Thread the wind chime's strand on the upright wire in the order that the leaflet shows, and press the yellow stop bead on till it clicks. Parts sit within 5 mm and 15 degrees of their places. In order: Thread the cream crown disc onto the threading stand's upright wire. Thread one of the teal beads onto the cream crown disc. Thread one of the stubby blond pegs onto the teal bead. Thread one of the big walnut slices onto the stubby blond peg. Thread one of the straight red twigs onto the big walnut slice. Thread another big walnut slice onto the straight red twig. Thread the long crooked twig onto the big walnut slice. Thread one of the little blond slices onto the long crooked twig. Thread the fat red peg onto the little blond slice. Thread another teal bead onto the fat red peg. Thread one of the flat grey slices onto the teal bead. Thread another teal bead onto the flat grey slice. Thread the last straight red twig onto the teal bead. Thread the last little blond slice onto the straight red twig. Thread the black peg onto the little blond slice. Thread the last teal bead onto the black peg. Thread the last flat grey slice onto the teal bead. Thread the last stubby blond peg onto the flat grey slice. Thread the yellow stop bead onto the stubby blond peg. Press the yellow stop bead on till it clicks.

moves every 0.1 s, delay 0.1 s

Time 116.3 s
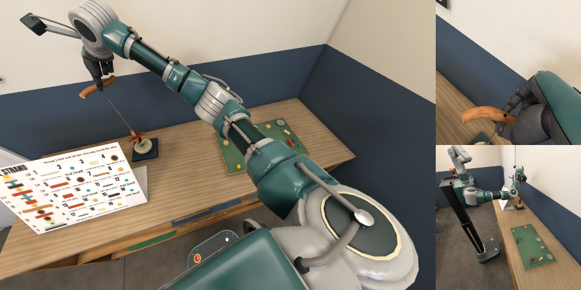C555 R401570362470594482439495579005t516532625i516560626m507544567r490541560l479540555e500566328 E472555

R499505498
R500505498
R500505498
R500505498
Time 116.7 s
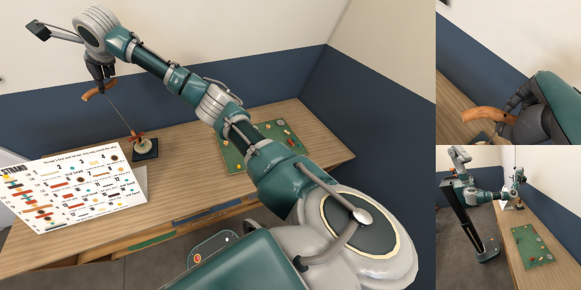C555 R401572362470594482439495579005t516532625i516560626m507544567r490541560l479540555e501567328 E472555

hold
hold
hold
R500512499
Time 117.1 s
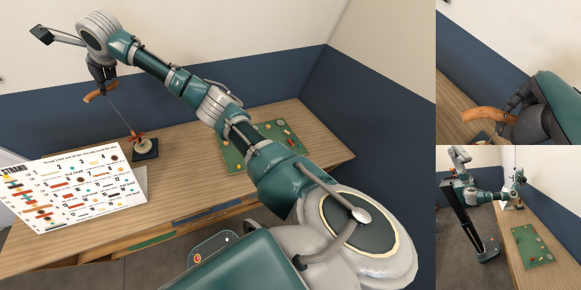C555 R401573361470594482439495579005t516532625i516560626m507544567r490541560l479540555e501568328 E472555

R500526499e505512500
R500541499
R500548499
R500554498
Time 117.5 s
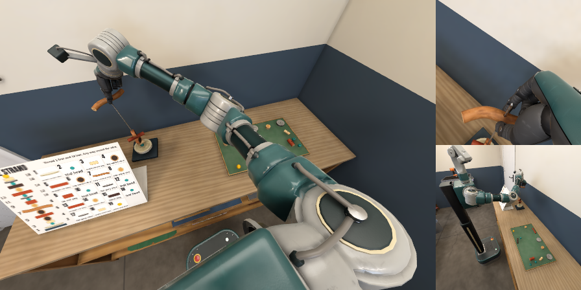C555 R401585362470594482439496579005t516532625i516560626m507544567r490541560l479540555e503573328 E472555

R500555498
R499555498
R500553499
R500547499
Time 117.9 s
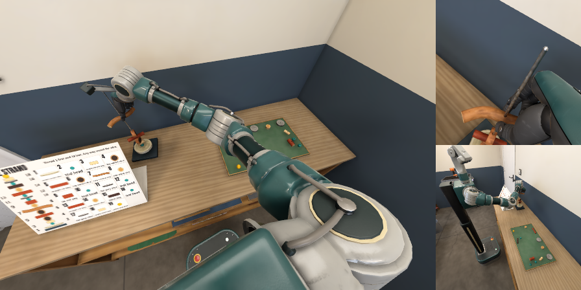C555 R400608362470594482440496580005t516532625i516560626m507544567r490541560l479540555e506585324 E472555

R500539499501500500500
R499527498e501508496
R500517498t500504499i501496499
R500508499t500502500i500499500
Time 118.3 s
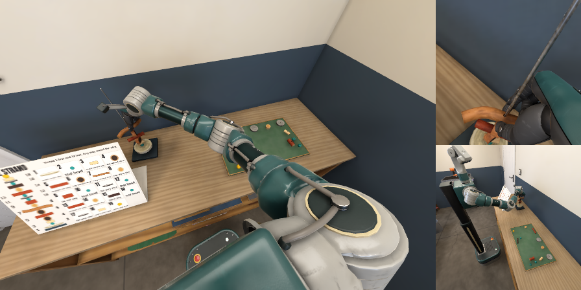C555 R400622362470594483439495579005t516532625i516560626m507544567r490541560l479540555e507592321 E472555

R500504499t500499500i500501500
Rt500499500i500501500
Rt500498500i500502500
Rt500498500i499503500
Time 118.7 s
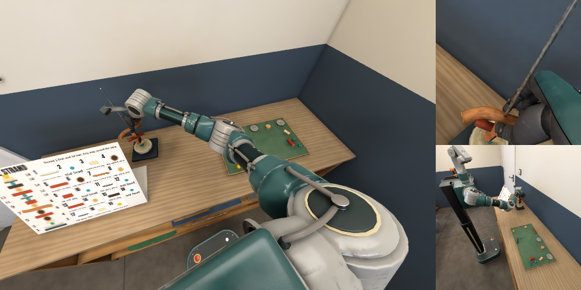C555 R400624362470594483440495580008t516530625i516562626m507545567r490541560l479540555e507593321 E472555

Rt500496500i499505500m500500501r500500501l500500501
Rm500499503r500500502l500500502
Rt500498499m500498504r500500503l500499503
R506494502m500499504
